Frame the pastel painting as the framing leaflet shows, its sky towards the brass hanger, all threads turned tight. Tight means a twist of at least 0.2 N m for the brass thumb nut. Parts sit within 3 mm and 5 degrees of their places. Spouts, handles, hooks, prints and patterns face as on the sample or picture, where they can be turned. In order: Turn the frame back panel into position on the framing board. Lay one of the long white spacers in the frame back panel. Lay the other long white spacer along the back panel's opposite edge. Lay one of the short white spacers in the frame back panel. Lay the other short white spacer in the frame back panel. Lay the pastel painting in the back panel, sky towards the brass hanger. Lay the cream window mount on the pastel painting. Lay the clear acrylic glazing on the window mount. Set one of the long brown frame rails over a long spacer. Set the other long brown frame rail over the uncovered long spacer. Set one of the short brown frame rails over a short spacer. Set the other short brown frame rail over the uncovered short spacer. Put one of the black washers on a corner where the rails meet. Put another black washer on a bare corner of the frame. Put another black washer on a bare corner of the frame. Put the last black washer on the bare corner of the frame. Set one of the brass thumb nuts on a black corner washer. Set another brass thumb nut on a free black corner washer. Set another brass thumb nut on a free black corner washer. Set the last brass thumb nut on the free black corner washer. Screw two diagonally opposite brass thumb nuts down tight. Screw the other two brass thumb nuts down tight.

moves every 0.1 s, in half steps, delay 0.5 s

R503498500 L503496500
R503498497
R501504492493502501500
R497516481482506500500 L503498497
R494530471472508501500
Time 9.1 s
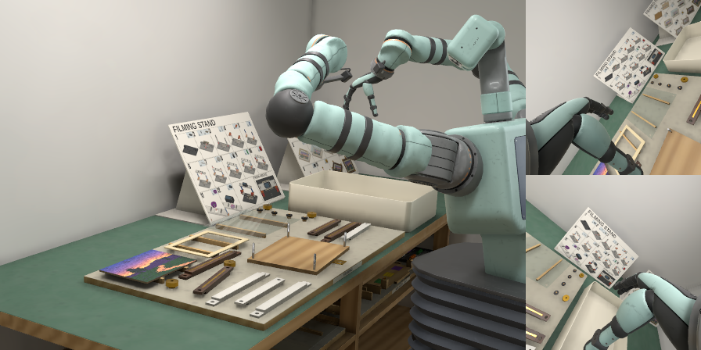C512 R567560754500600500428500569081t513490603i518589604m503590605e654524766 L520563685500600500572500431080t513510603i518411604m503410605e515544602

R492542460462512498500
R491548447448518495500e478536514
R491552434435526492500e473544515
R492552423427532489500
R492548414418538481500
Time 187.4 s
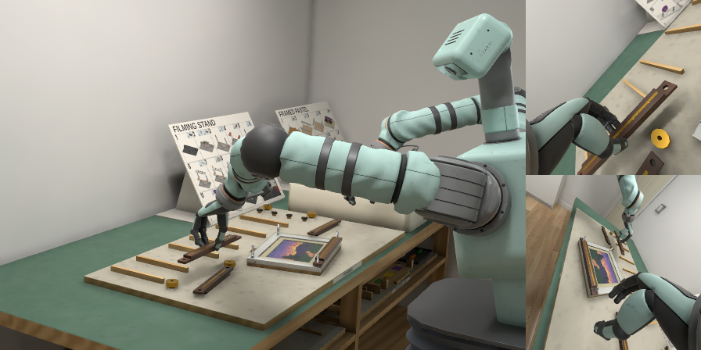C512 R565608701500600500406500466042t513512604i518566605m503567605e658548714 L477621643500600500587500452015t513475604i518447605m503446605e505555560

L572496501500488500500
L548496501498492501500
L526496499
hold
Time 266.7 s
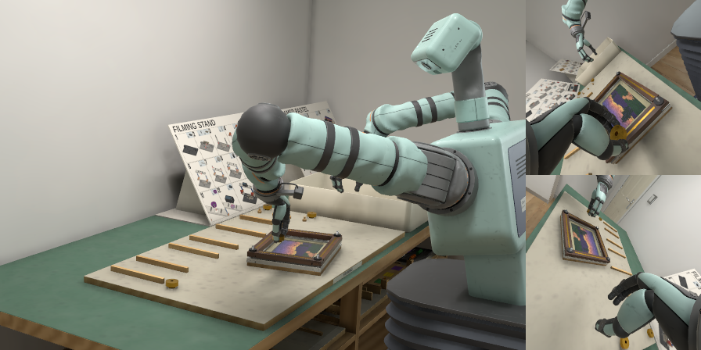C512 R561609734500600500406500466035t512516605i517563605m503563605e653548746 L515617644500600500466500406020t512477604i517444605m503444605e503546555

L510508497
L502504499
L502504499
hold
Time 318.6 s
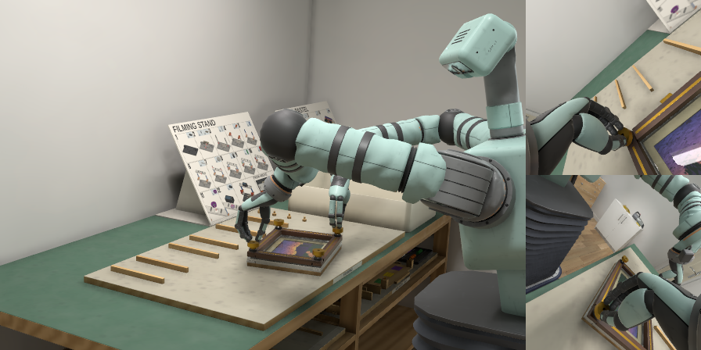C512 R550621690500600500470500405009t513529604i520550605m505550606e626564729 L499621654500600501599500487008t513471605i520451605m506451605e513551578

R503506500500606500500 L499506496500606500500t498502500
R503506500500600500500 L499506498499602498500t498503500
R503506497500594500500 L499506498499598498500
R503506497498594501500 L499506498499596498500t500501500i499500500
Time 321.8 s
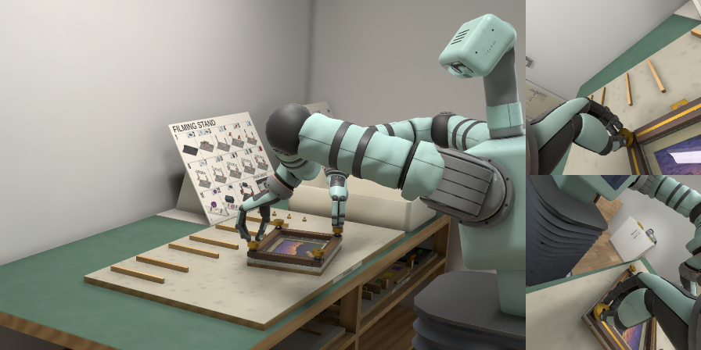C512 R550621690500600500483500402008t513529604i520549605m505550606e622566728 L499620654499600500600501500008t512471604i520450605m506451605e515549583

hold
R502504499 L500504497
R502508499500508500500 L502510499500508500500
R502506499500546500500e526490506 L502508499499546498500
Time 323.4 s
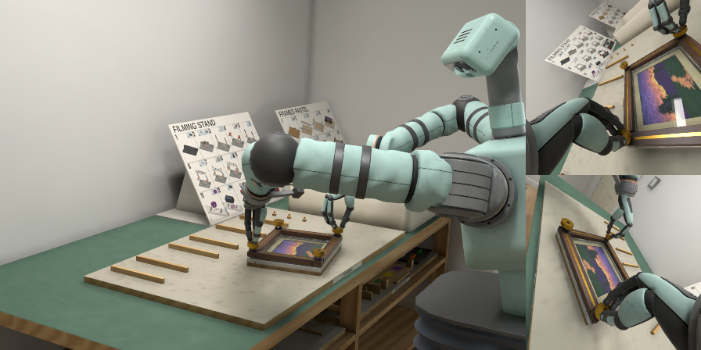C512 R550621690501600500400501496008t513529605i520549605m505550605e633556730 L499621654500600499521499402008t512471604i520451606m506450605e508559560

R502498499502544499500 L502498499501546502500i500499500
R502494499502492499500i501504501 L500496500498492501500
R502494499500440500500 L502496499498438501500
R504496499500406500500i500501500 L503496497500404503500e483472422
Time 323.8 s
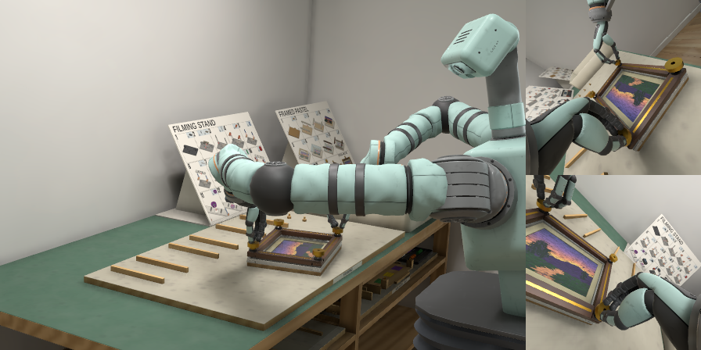C512 R550621690500600500427500568008t512529605i520548605m505549605e620557727 L499621654500600499446499416008t512471604i520451605m506450605e508572566

R506496498500394500500i500498499 L503496497500394503500
R504496499500394500500 L503496497501394502500
R501498502500396500500 L503498497503400500500
R501500502498400501500 L502498499502404499500
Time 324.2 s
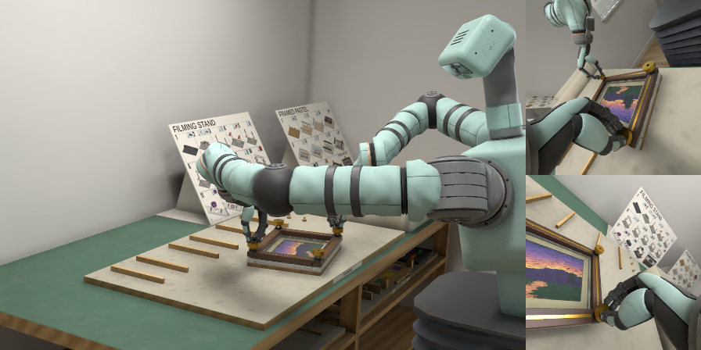C512 R549621690500600500440500580009t512529605i520551606m505550606e610553723 L499621654500600499433500426008t513471604i520451605m506450605e510575574

R500498500498404501500 L502498499502406499500
R498496501498406501500 L500496500503404500500
R497496500498404501500e480536501 L500496500501400502500
R499496498498396501500 L500496500500396503500
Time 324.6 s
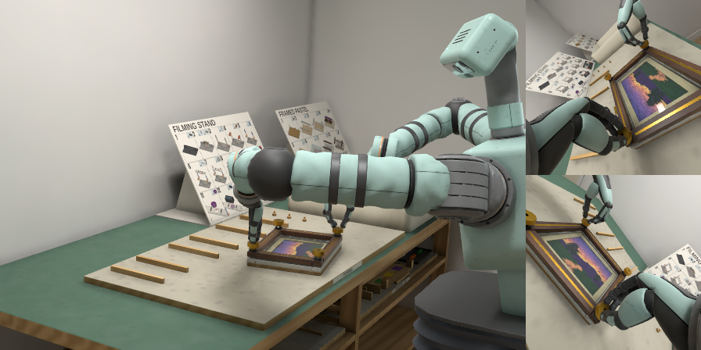C512 R550621690502600501401501514008t513529604i520550605m505550606e629557729 L499621653499600499505499400008t512471604i520450605m506450605e508565560

R500498497497392500500 L500496500498394501500
R502498496497398500500 L502498499500398500500e534476592
R502502496500434500500 L502502496498432501500
R502506496501480502500 L502506496498478501500
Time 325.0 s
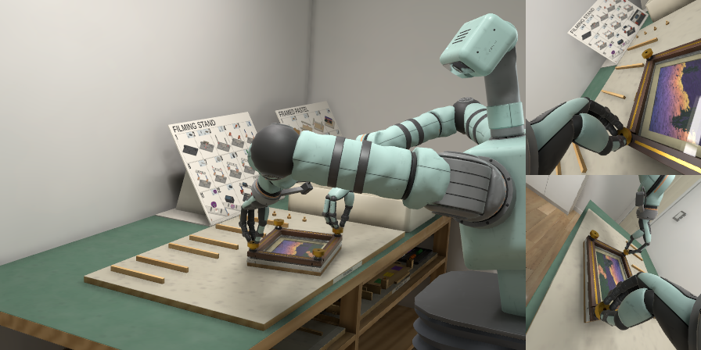C512 R550621690501600501417501444008t513529604i520550605m505550606e634557730 L499621653501600500570499428008t512471604i520450605m506450605e509555563

R502506496502536499500 L502508496500536500500
R502506496502582499500 L502508496499582498500
R502506499502604499500 L502508496499602498500
R501506502502608499500i500502501e544456505 L500508497499606498500
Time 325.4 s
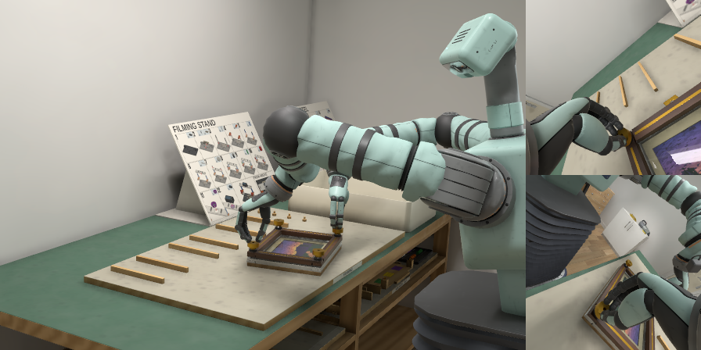C512 R550621690500600499477499403008t513529604i520550605m505550605e624566729 L499621654500600501600500494008t512471604i520450605m506450605e514550581

R503506500500602500500 L497508497497604500500i500501500
R503508497498596501500i500502501 L499508496497598500500
R503508497497594500500 L499508498499596498500
R502506499497596500500i500503502 L497508500499596498500e496550483
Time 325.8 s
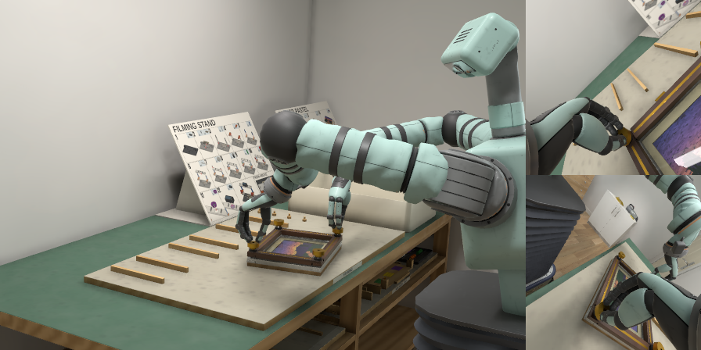C512 R550621690500600501444500417008t512528605i520548604m505549605e628565730 L499621654500600500592500460008t513471604i520450605m506450605e512552576

R500506497500600500500 L496508498499598498500i500501500e497572503
R500506497501604502500m501502501 L497508497499604498500
R500508497500606503500i501504501 L497506497502608499500
R502508499498608501500e398486464 L499506498502608499500
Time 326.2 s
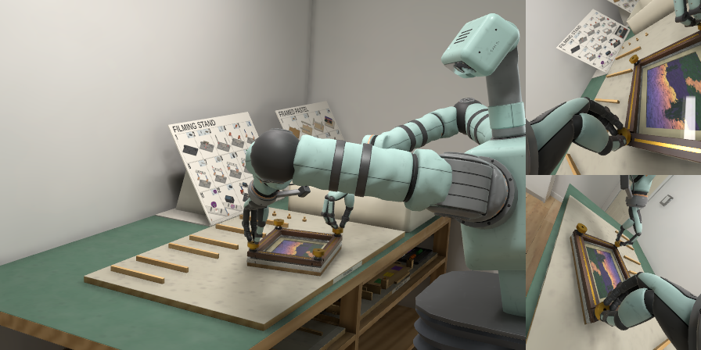C512 R550621690501600501402501478007t512529605i520548605m505549605e634557730 L500621654499600499538500408008t513471604i520450605m506450605e508557562

R502504499500588500500i501505501 L500504500502588499500
R499498498502544499500i501505501 L500498500500546500500
R499494498500492500500i501506501m500501501 L500494500500492500500
R502496499498440501500 L502496499501438502500
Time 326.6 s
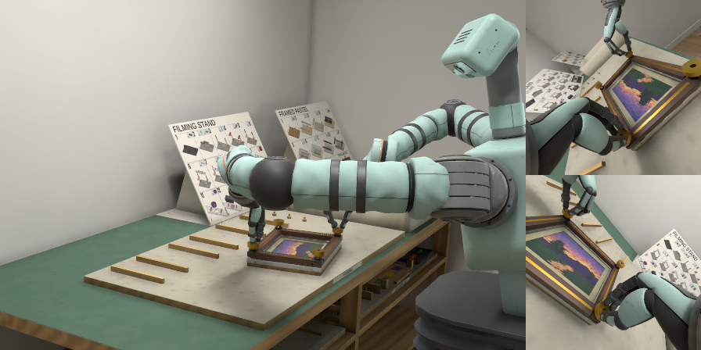C512 R550621690500600500414500552007t512529605i519548605m506550605e625559729 L499621654500600499464499407008t513471604i520451605m506451605e508569562

R506496498498406501500i500499500m499500500 L503496497500406503500i500499500e485472424
R506496498500394503500 L503496497501394502500
R503496497500394503500i499497499 L502496499503394500500
R502498499500398500500 L502498499503400500500
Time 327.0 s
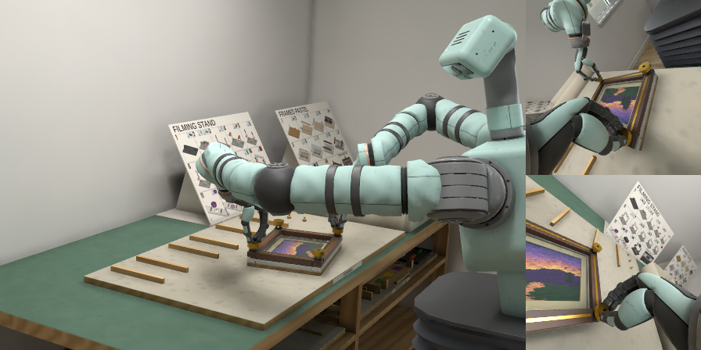C512 R550621690501600500448500585009t512528605i520550606m506550606e609555723 L499621654500600499425500434007t513471604i520451605m506451605e511575575

R500498500498400501500m500499500 L502498499502404499500
R502498499497404500500 L502498499502406499500
R500496500498406501500 L500496500501406502500
R499496498498402501500 L500496500501400502500
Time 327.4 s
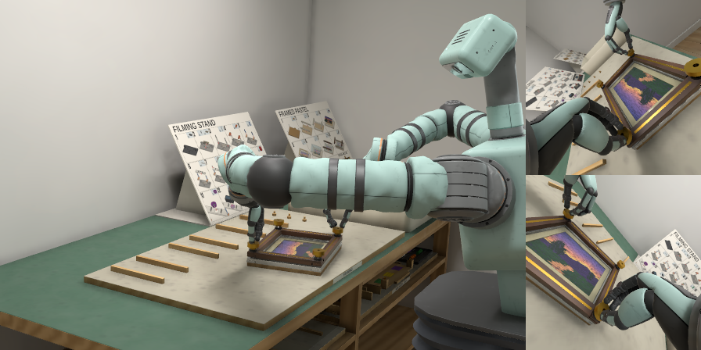C512 R550621690501600500406501533009t513529604i520551606m505550606e625559729 L499621653499600499486498401008t513471604i520450605m506451605e508568561

R499496498498396501500 L500496500501394502500
R500496497498392501500 L500498500500392500500e528474592
R502498496497398500500 L502498499498398501500
R502502493497434500500 L502500496498432501500
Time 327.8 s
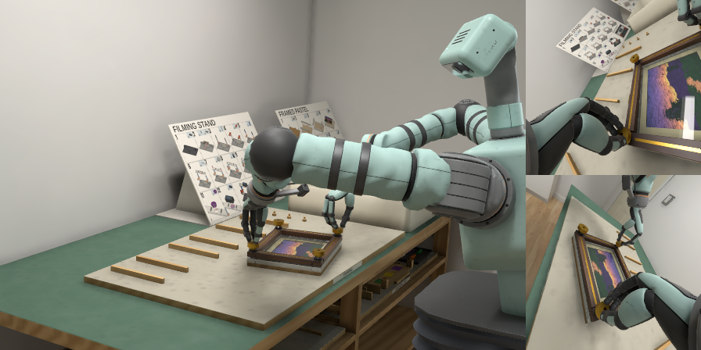C512 R550621690502600501408502460008t513529604i520550605m505549606e635558730 L499621653500600499555499416008t512471604i520450605m506451605e508556561

R502508493500480500500 L502506496498480501500
R502506496503536500500 L502508496498536501500
R503506497502582499500m500502500e553476513 L502508496499582498500
R502506499502604499500i501501501 L500508497497602497500
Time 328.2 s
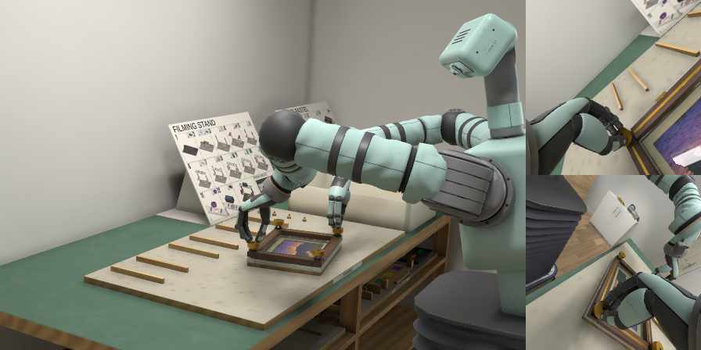C512 R550621691500600501463501407008t513529604i520550605m505549606e628564730 L499621654501600501598500480008t512471604i520450605m506451605e512551576

R500506500502608499500m501502501 L500508497499606498500i500501500e476532423
R503506500500602500500m501502501 L500508497499604498500
R504508499498596501500i501503501 L500508497499598498500
R503508497498594501500 L497508497499596498500
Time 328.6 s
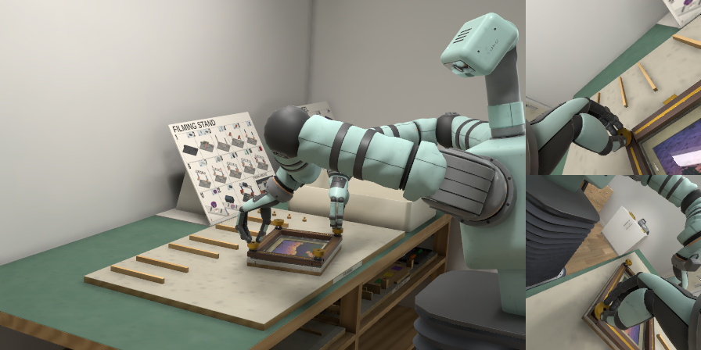C512 R550621690500600500462500408007t512529605i519549605m505548605e624567729 L499621654499600500598501478008t513471604i520450605m506451605e514550581

R503508497498596501500 L496508498499596498500i499501500
R500506497498600501500i500503502 L496508498499598498500i499501500
R500506497498604501500i500504502 L496508498500604500500
R500506497498608501500m499501501 L497506500500608500500
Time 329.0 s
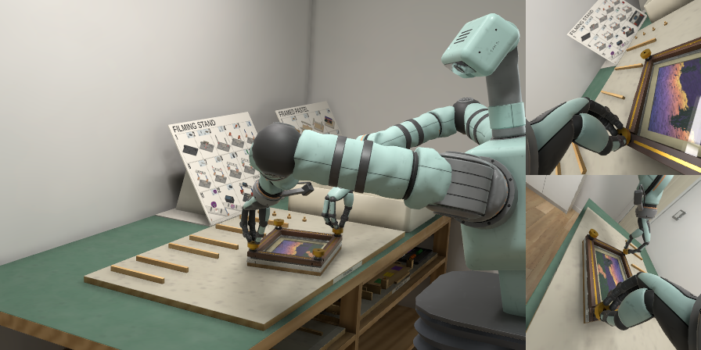C512 R550621690501600501408501461008t513529605i520548605m506550605e634557730 L500621654500600500554500416008t512471604i520449605m506451605e509555564

R500506497500608500500 L497506500500608500500
R500506497500586500500i501505501 L500506500502588499500i501501500
R500506497501544502500i501506501 L500506500502546499500
hold
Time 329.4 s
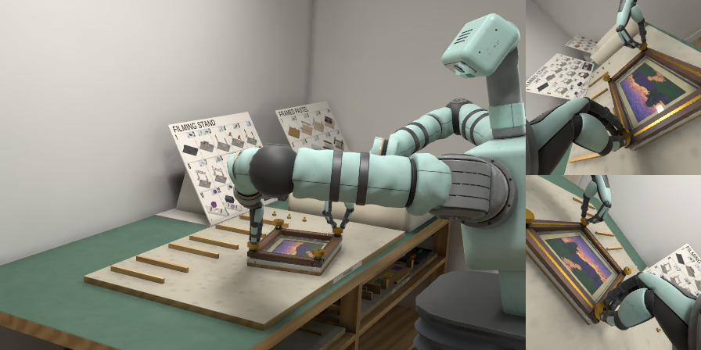C512 R550621690500600500406500534008t513529605i520548605m506550605e629558729 L499621654500600499484499401008t512471604i520450605m506451605e508564560

Ri501507502
Ri501507502 L500506497i500500501
R502502499t501502500 L500502497t500499500
R502496499i501507502m501500501 L500496497
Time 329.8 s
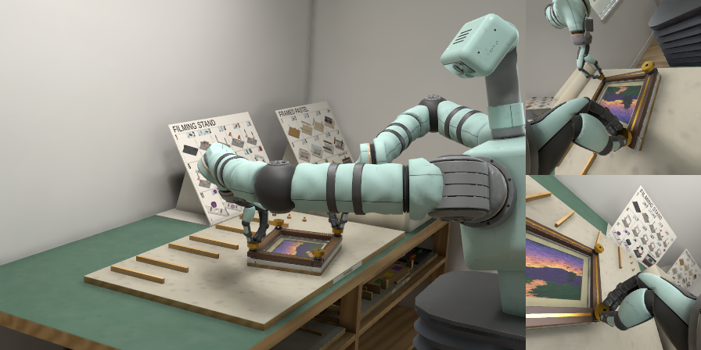C512 R550621690500600501448500585008t512528605i519547605m505550605e611556723 L499621654500600500425500434008t513471604i520451605m506451605e510573574

R502492499497480500500 L500494497500480500500i500499500
R502494499497438500500t501502499i501505501e560516527 L502494499500438500500
R503494497498406501500t500500499i500497499m500499499 L503494497500406500500
R505494496498394501500t500499500i500495499 L505496496501394502500
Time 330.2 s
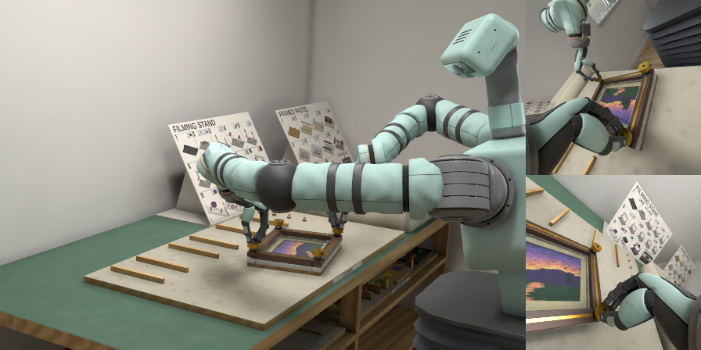C512 R550621690500600501450499586008t512528605i520548605m505550605e609555722 L499621654499600500424500436008t512472604i520452605m506451605e511574576

R504496499498394501500 L503496497503394500500
R503498500498398501500 L502496499503400500500
R502498499498402501500 L500500500502404499500
R500498497498404501500 L500498500502406499500
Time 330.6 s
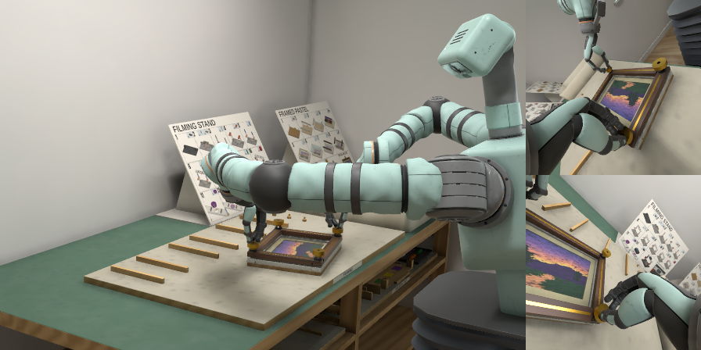C512 R549621690501600500426501567010t513530604i521555607m506550606e615556725 L499621654499600498447498415007t513471604i520451606m506451605e509572569

R499498498498406501500 L500496500501404502500
R497496500498402501500 L500496500501400502500
R499496498498396501500 L500496500501394502500
R502496496497394500500 L500496500500392503500
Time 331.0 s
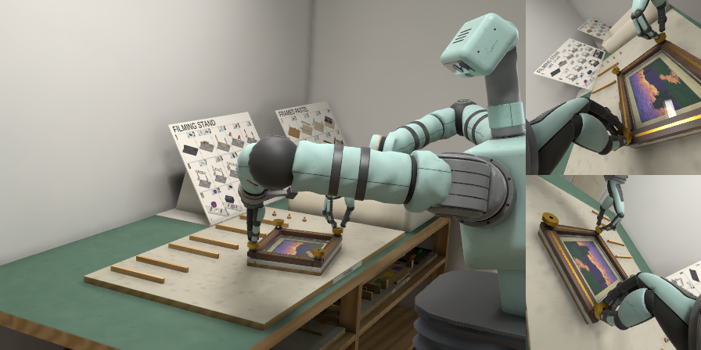C512 R550621690502600501400502495008t513529605i521550606m506549605e632558730 L499621653500600499522499403007t513471604i520451606m506451605e508560559

R502496496497398500500 L502498499498398501500e535476594
R502502496498432501500 L502502499498434501500
R502508496500480500500 L502506499498480501500
R503506495502536499500e520490504 L502506496500534500500
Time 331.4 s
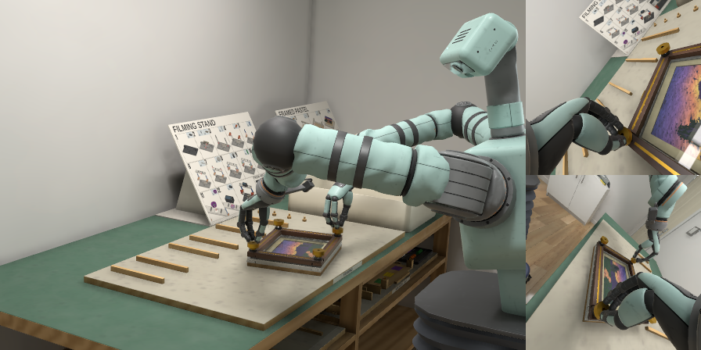C512 R550621691501600502430502429008t513529605i521550606m506549605e633560730 L499621653501600500582499443007t513471604i520451606m506451605e510553567

R502506496502582499500 L502506496499582498500t501500500
R502506499503604500500i500502500 L502506496499604498500
R500506500502608499500 L500506497499606498500
R500506500500602500500 L499506498499602498500
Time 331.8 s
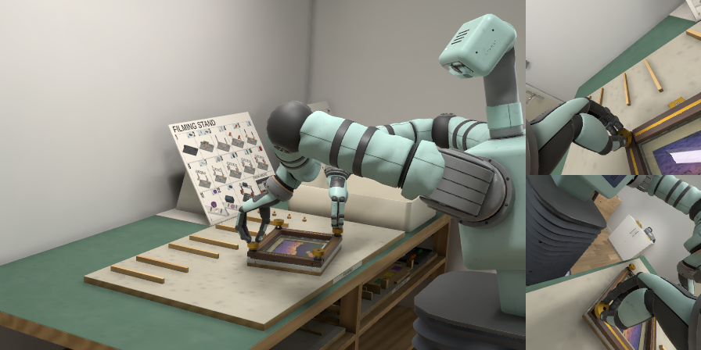C512 R550621690500600500482500402008t513529605i520549606m506549605e622567728 L499621654499600500600501498008t512471605i520451605m506451605e516548584

R502504499498596501500i500503501 L499506498499598498500i500500499
R503504497498594501500m500501501 L499508498499596498500i500500499
R503504497498596501500 L497506500499596498500e494552484
R502504499500600503500i500504501m500502501 L496504498500598500500
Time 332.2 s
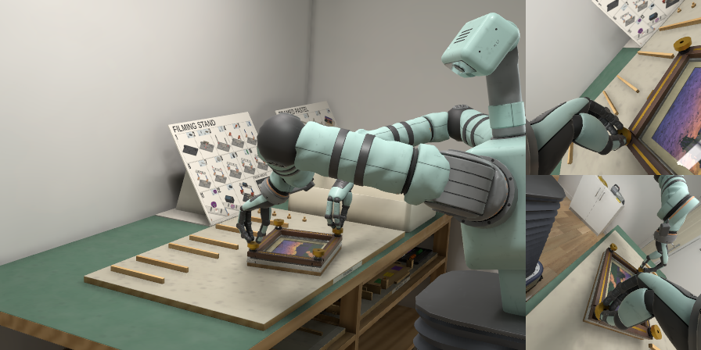C512 R550622690501600501429501430007t513529605i520548605m506549605e630562730 L499621654500600500582500442008t513471604i520450606m506451605e511552572

R500504497500604503500 L497504497502604499500i500500501
R500504497498608501500e408494476 L499504498502608499500t499500500m500498501
R499504498500608500500 L500504500502608499500
R499500498501586502500i500504502 L500502500502588499500
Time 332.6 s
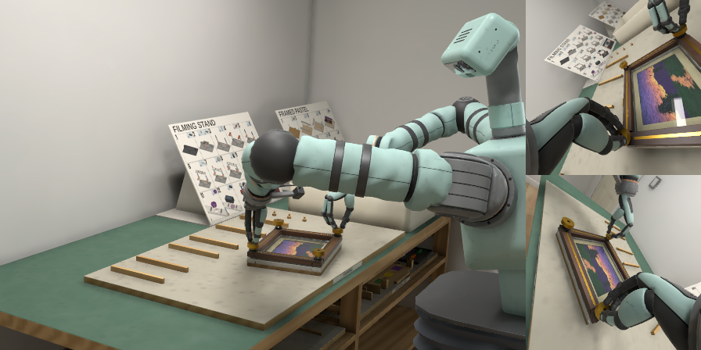C512 R550622690501600501400501496008t513529605i520548605m505549605e633557730 L499622654500600499521499402007t513471605i520451604m506451605e508558561

R500494497501544502500 L500496500502546499500
R502492499500494500500i501505502m500503502 L503492500500494500500
R503492497500440500500i501503501m500501500 L502494499498440501500i501499500
R505494496498406501500i501498500m500499500 L503494497500404503500
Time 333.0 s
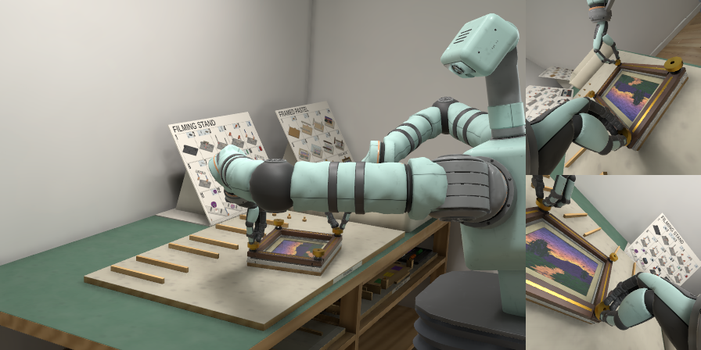C512 R550622690500600500427501568008t513528605i519548604m505549605e620557727 L499622653500600499446499416007t513471604i520451605m506451605e508571565

R506496498498394501500i500497499e594516530 L505494496501394502500i500499500m500501500e490454433
R504496499500394503500 L503496497503394500500i499500500
R502498499498396501500 L502498499503398500500
R500498500498400501500 L502498499502404499500i500501500
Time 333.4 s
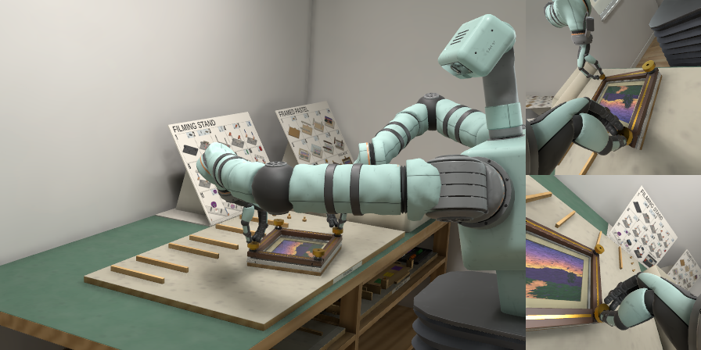C512 R549621690501600500440501580011t513528605i520553606m505551606e610554723 L499621654500600499432499426008t512471604i520451605m506450605e510574574

R498496501498404501500 L500498500502406499500
R499496498498406501500 L500496500501406502500
R499496498498402501500 L500496500501400502500
R499496498498396501500 L500496500501394502500
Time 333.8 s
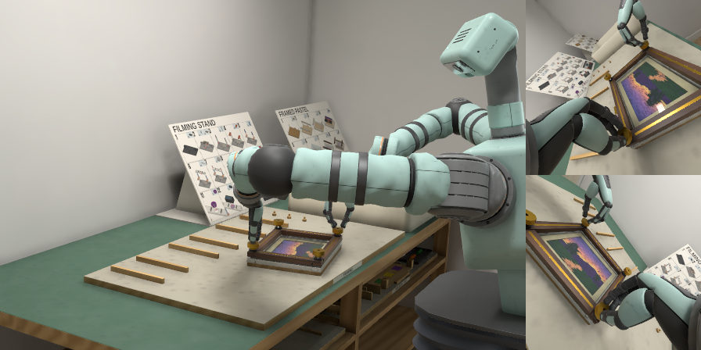C512 R550621690501600501401501514008t513529605i520550606m505550606e629557729 L499621653499600498505499400008t512471605i520450605m506450605e508563560

R500496497498394501500 L500496500500392503500
R502496496498398501500 L500496500498398501500e537474595
R502502496497432500500 L502500499498434501500
R500508494500480500500 L503506497498478501500
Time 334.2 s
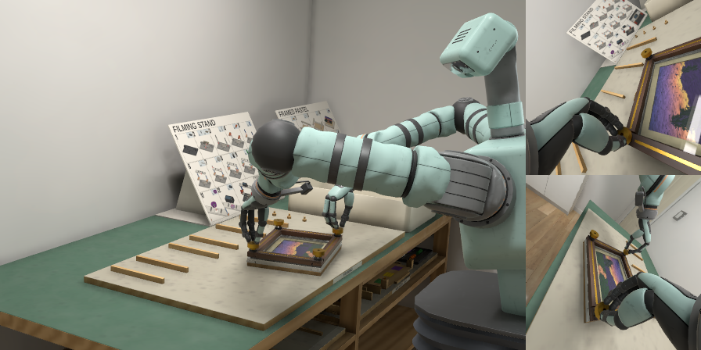C512 R550621690501600501417502444008t513529605i520550605m505550606e634557730 L499621653501600499569499428008t512471605i520451605m505451605e509554564

R502506493502536499500 L503506495500534500500
R502504496502582499500m500501500e549476511 L502506496499582498500t501500500
R502504499502604499500 L500506497499604498500m500499500
R503504500502608499500 L500506497499608498500
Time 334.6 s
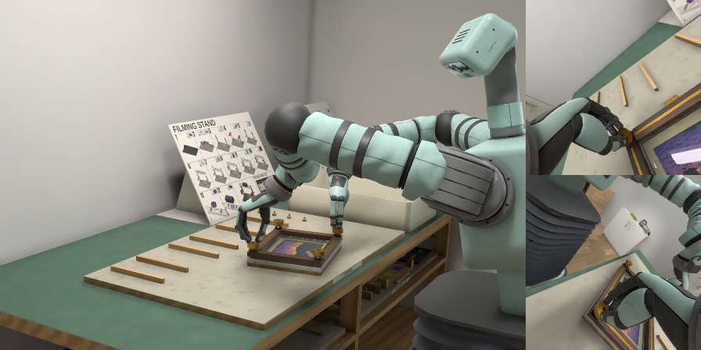C512 R550621690500600500478500403008t513529605i520550605m505550606e624565729 L499621654500600500600500494008t512471605i520451605m505451605e515548581

R503504500500602500500i501503501m500502501 L500506497499602498500
R503506497498594501500 L500506497499594498500
R503506497498590501500 L499506498499592498500
R500504497498592501500i500503501 L497506500500592500500
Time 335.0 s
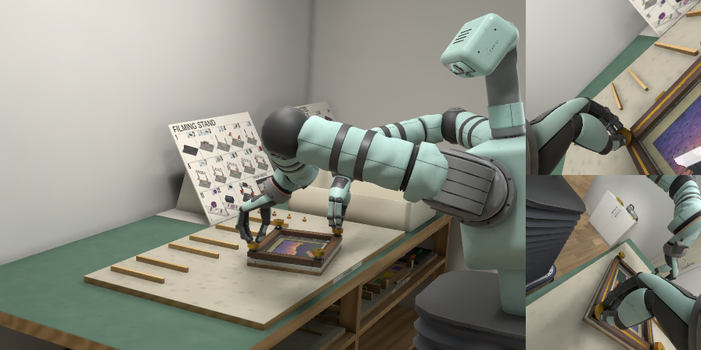C512 R550622690500600501445501417007t513528605i520548605m505549605e627563729 L499621654500600500592500460007t513470604i520450605m505451605e513550577

R500504497498596501500i500504501 L496506498500594500500e495572497
R500504497498600501500 L496506498499600498500
R500504497498606501500 L499506498500606497500
R500504497500608500500e400486467 L500504500502608499500
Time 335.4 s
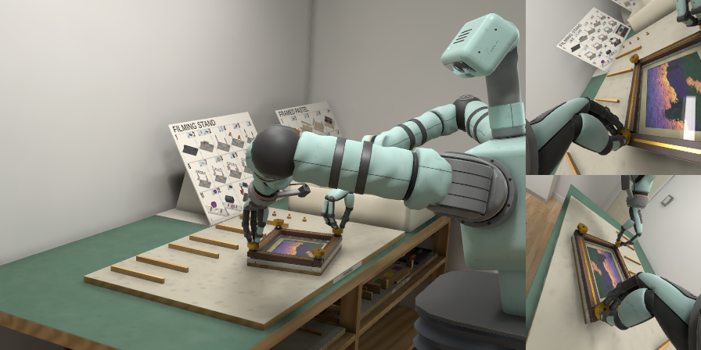C512 R550622690501600501403501477008t513529605i520548605m505550605e634555730 L500621653500600499540499408008t513471604i520450605m505450605e509556562

R500500497501594502500i501505502m500502501 L500502500502596499500i500499500
R500496497501552502500m500503501 L502498499502554499500
R500492497500504500500 L502494499500504500500e502512506
R502492499500450500500 L502492499501450502500t499500500e488510452
